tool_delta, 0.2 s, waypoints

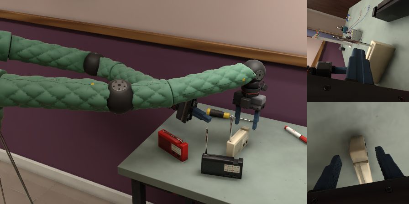R 340 799 1374, -6 99 -9, 82 0 -58, 60. L 185 749 1328, 75 20 -63, -21 98 6, 0. Camera 886, -1 45 89, 100 2 0

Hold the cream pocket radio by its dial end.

R501500518500500500482 L506508534502502500500
